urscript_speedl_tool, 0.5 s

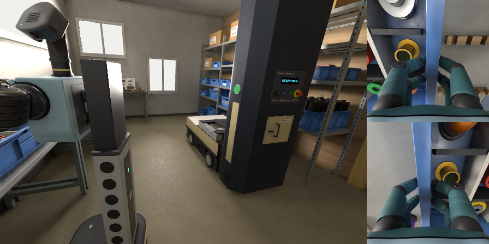R -1029 318 907, 0 100 0, 32 0 -95, 0, tips 18 -11 132, 19 -2 122, -19 -3 121, -19 -12 132. L -847 317 361, 0 100 0, 31 -1 -95, 0, tips 19 11 132, 19 2 122, -19 4 122, -19 13 132. Base. Camera 1220, 1 30 95, 100 -3 0

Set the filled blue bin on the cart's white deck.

speedl(in_tool([0.001, -0.001, -0.034, 0.00, 0.00, 0.00]), a=5) # right
rq_move(255) # right
set_thumb([0.000, 0.000, 0.000]) # right
set_index([0.000, -0.002, -0.001]) # right
set_middle([0.000, 0.000, 0.000]) # right
set_ring([0.000, 0.000, 0.000]) # right
speedl(in_tool([0.001, 0.001, -0.034, 0.00, 0.00, 0.00]), a=5) # left
rq_move(255) # left
set_thumb([0.000, 0.000, 0.000]) # left
set_index([0.000, 0.003, -0.002]) # left
set_middle([0.000, 0.000, 0.000]) # left
set_ring([0.000, 0.000, 0.000]) # left
set_base([0.000, 0.000, 0.000])
